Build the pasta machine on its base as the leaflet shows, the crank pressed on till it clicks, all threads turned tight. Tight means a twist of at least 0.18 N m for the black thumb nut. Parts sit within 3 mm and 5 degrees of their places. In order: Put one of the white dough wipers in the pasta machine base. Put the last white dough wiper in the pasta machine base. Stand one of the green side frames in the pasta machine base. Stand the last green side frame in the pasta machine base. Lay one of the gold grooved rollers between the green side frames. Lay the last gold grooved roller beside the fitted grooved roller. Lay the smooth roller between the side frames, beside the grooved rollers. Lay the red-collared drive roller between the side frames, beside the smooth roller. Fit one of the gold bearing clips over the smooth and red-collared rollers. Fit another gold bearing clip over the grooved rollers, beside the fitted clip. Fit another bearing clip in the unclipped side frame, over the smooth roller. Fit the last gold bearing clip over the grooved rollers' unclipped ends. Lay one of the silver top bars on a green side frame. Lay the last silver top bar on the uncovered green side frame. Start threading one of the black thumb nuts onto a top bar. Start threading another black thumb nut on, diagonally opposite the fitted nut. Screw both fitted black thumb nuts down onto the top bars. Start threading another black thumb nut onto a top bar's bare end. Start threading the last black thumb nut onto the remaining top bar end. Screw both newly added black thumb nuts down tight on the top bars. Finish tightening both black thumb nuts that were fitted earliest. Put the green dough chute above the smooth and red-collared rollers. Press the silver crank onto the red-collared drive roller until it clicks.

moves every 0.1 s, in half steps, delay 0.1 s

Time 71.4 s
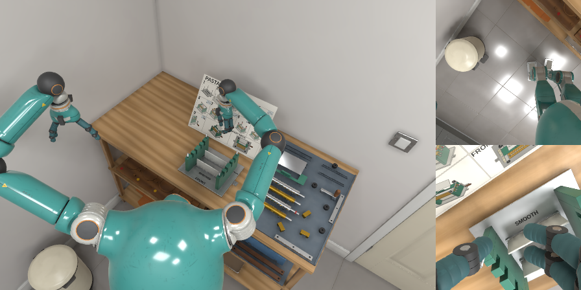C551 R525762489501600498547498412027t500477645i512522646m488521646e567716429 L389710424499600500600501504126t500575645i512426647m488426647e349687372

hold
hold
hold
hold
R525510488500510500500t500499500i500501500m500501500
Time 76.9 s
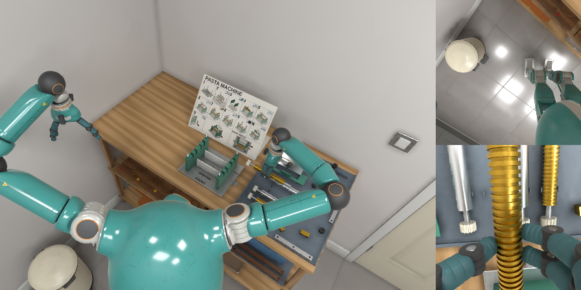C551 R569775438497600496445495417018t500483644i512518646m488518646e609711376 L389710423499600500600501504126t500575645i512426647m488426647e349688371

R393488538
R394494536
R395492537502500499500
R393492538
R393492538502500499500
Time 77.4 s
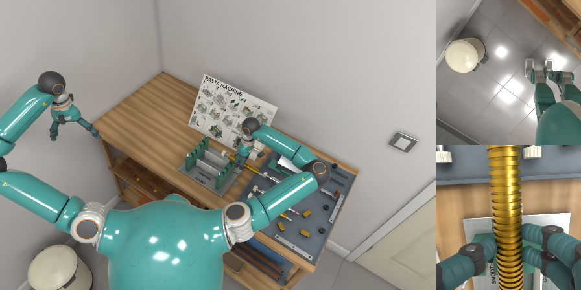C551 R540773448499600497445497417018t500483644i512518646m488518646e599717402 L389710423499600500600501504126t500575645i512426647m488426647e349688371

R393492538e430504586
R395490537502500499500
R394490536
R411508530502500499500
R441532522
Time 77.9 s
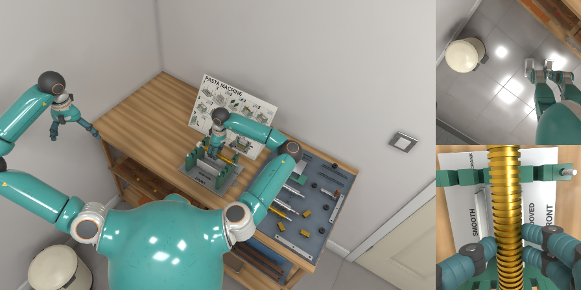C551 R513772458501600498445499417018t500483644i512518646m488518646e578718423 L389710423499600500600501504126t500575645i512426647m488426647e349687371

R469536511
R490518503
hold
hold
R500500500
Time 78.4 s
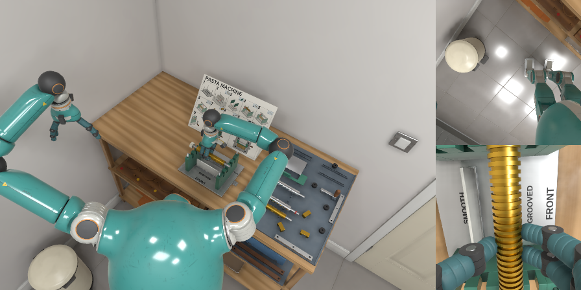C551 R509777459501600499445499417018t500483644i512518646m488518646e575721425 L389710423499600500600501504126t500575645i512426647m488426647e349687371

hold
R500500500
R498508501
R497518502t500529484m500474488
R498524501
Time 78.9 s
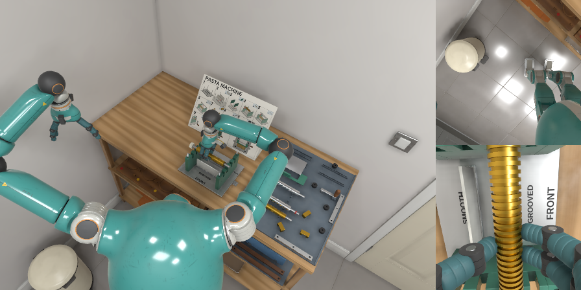C551 R509779459500600499445499417018t500483644i512518646m488518646e575721426 L389710423499600500600501504126t500575645i512426647m488426647e349687371

R500526500501502502500
R500530500
R500530500500500500500
R500528500
R500522500
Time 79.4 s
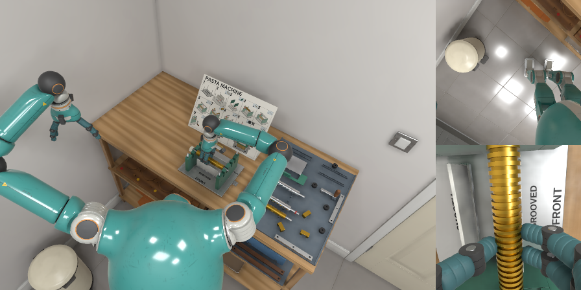C551 R509787460500600499444499417018t500483644i512518646m488518646e575726426 L389710423499600500600501504126t500575645i512426647m488426647e349687371

R500512500
hold
hold
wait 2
Rt500516494i500487495m500486495
R502502499t500499500i500499500m500499500
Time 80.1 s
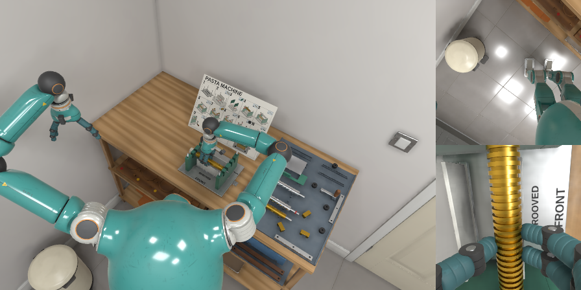C551 R508789460500600499444499417018t500483644i512518646m488518646e575727426 L389710423499600500600501504126t500575645i512426647m488426647e349687371

Rt500499500i500501500m500501500
Rt500498500i500503500m500503500
R500504500
hold
R500486500
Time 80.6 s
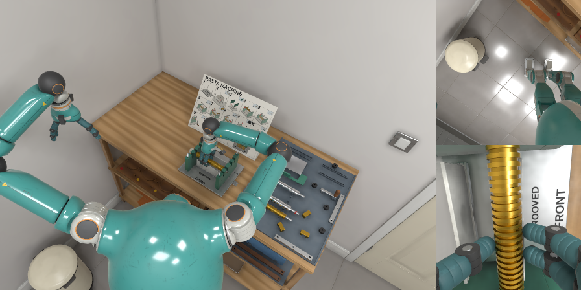C551 R509789459500600499444499417025t500479645i512521646m488521646e575727426 L389710423499600500600501504126t500575645i512426647m488426647e349687371

R500462500
R500434500
R500412500t500499500i500501500m500501500
R519420494t500498500
R555456480 L500500500
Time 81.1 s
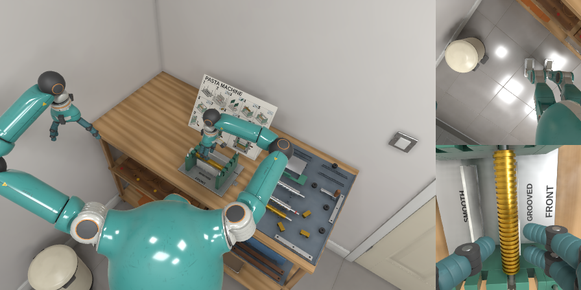C551 R509774459500600499444499417026t500479645i512521646m488521646e575721425 L389710423499600500600501504126t500575645i512426647m488426647e349687371

R585496467498500501500t500498500m500501500
R598520462e580498434
R602530460498500501500e578496423
R601532459
R598530453498500501500
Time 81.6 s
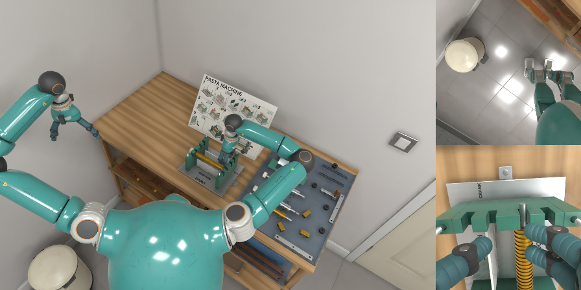C551 R535776449499600498444498417029t500477645i512522646m488522646e596718406 L389710423499600500600501504126t500575645i512426647m488426647e349687371

R595534448
R589532442498500501500
R585532435
R581534428497498499500
R576532424496498500500
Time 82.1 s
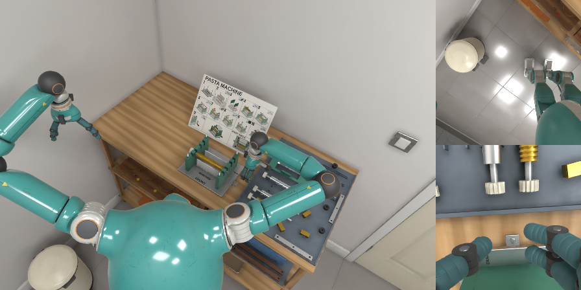C551 R559785433498600497445496417029t500477645i512522646m488522646e609714379 L389710423499600500600501504126t500575645i512426647m488426647e349687371

R574532421
R572532420
R565530424498500501500
R555526434e490470425
R539518455
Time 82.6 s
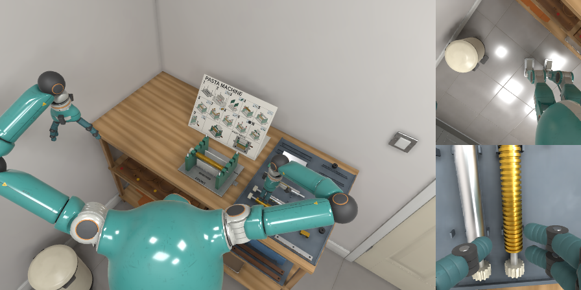C551 R575792414497600495445494417029t500477645i512522646m488522646e609705358 L389710423499600500600501504126t500575645i512426647m488426647e349687371

R519508480
R504500495
R500500500
hold
R500510500
R498526501
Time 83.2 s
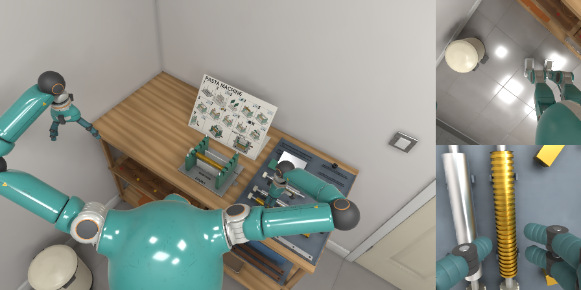C551 R579795410497600495445494417029t500477645i512522646m488522646e608702352 L389710423499600500600501504126t500575645i512426647m488426647e349687371

R497538499
R497540499
R498536501
R500530500
R500520500
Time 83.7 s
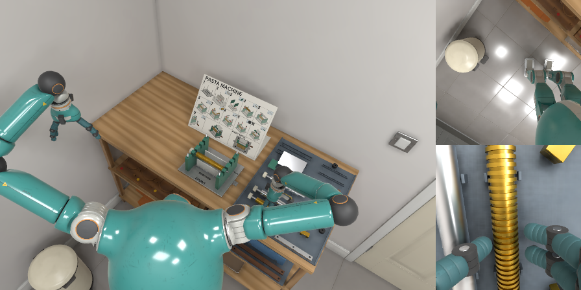C551 R578804409497600495445494417029t500477645i512522646m488522646e609705356 L389710423499600500600501504126t500575645i512426647m488426647e349687371

hold
hold
hold
Rt500504500i500496500m500495500
hold
hold
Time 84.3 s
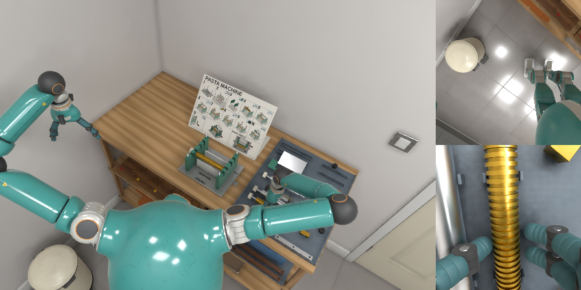C551 R578805409497600495445494417025t500478645i512520646m488520646e609706357 L389710423499600500600501504126t500575645i512426647m488426647e349687371

Rt500498500i500496500m500495500
Rt500505499i500497499m500496499
Rt500518493i500488496m500487495
Rt500530486i500480492m500480491
Rt500532483i500477490m500476489
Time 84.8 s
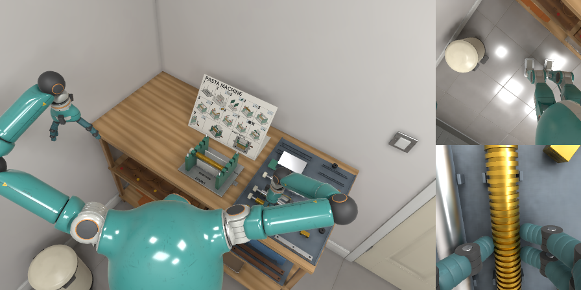C551 R578805409497600495445494417020t500480645i512517646m488517646e609706357 L389710423499600500600501504126t500575645i512426647m488426647e349687371

R500484500i500476489m500475488
R500456500
R496426505
R493404511503502498500
R483402526507502496500
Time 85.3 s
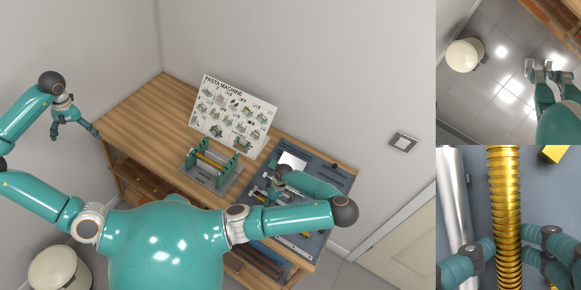C551 R578797410497600495445494417018t500482644i512517646m488517646e608703353 L389710423499600500600501504126t500575645i512426647m488426647e349687371

R470412545510500494500
R457434562513500490500
R449454575518500487500
R442472584522500485500
R439484586522500485500
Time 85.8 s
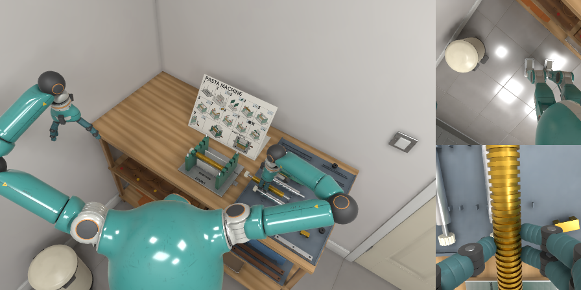C551 R568776426506599508445510417018t500482644i512517646m488517646e609707365 L389710423499600500600501504126t500575645i512426647m488426647e349687371

R434492582522500485500e490540616
R425494575524500486500
R414492563525500483500
R406496549525500483500
R400494539525500483500
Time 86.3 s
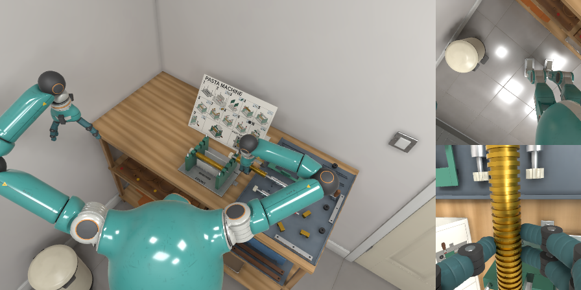C551 R551774444519595526448532421018t500482644i512517646m488517646e605716391 L389710423499600500600501504126t500575645i512426647m488426647e349687371

R396494527523500484500e414522620
R392494516522500485500e398504611
R393494506523498487500e383476594
R391494503523498487500e369454582
R393498502522500485500e354446567
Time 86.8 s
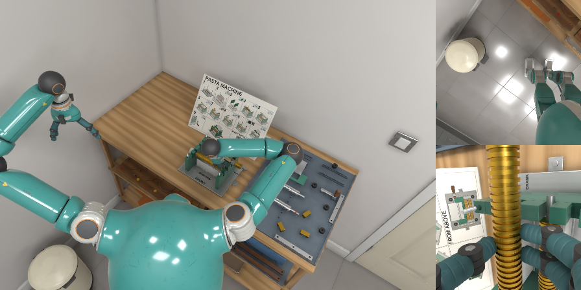C551 R521772452532581548455558432018t500482644i512517646m488517646e573716426 L389710423499600500600501504126t500575645i512426647m488426647e349688371

R409510502516500488500e366450544
R440530500512500493500e403464523
R473538497505500497500e442484512
R492520498e477494504
R498502501
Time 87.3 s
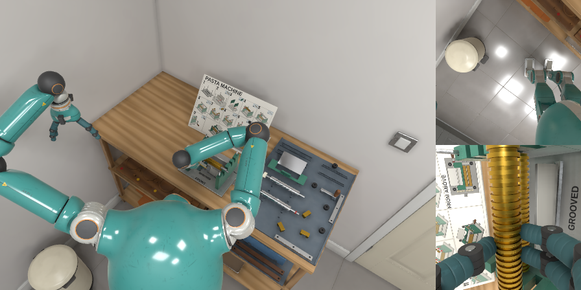C551 R504777452539572557460569440018t500482644i512517646m488517646e550708433 L389710423499600500600501504126t500575645i512426647m488426647e349688371

hold
hold
R497510499502500496500e486500503
R496522500504500495500e473500506
R497526502e475500505
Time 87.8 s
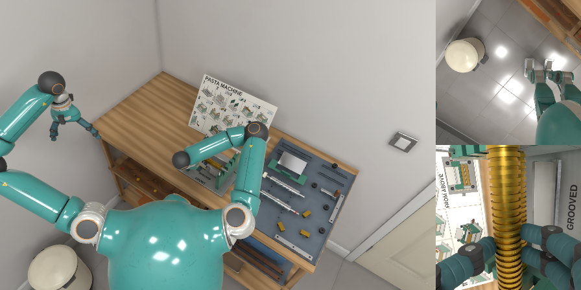C551 R504778452539572557461570440018t500482644i512517646m488517646e549708433 L389710423499600500600501504126t500575645i512426647m488426647e349687371

R500526500502500499500e483502503
R502526499e486510503
R499530498e490518506
R499530498e492522507
R500522500e493516504
